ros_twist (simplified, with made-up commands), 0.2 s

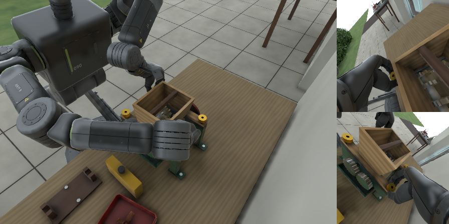R 615 -74 933, 0 -1 -100, -30 95 -1, 18, tips 15 31 124, 24 65 125, 6 63 124, -10 40 64, -21 39 57. L 404 71 933, 0 0 -100, 5 -100 0, 18, tips 16 -30 124, 23 -63 125, 6 -64 125, -10 -40 64, -21 -39 58. Base. Camera 781 -343 1455, -39 52 -76, 78 62 3

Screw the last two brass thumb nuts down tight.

right_twist: {linear: {x: -0.001, y: -0.004, z: 0.002}, angular: {x: -0.02, y: 0.00, z: -1.56}}
right_gripper: {position: 0.003}
right_thumb: {thumb_x: 0.000, thumb_y: 0.005, thumb_z: 0.002}
right_index: {index_x: 0.000, index_y: -0.014, index_z: -0.002}
right_middle: {middle_x: -0.002, middle_y: -0.013, middle_z: 0.001}
right_ring: {ring_x: 0.000, ring_y: 0.000, ring_z: -0.009}
right_little: {little_x: 0.000, little_y: 0.000, little_z: 0.000}
left_twist: {linear: {x: -0.001, y: -0.002, z: -0.001}, angular: {x: 0.01, y: 0.01, z: -1.56}}
left_gripper: {position: 0.003}
left_thumb: {thumb_x: 0.002, thumb_y: -0.006, thumb_z: -0.005}
left_index: {index_x: -0.001, index_y: 0.008, index_z: -0.003}
left_middle: {middle_x: -0.001, middle_y: 0.006, middle_z: -0.003}
left_ring: {ring_x: 0.000, ring_y: 0.001, ring_z: -0.013}
left_little: {little_x: 0.005, little_y: 0.000, little_z: -0.007}
cmd_vel: {linear: {x: 0.000, y: 0.000}, angular: {z: 0.00}}
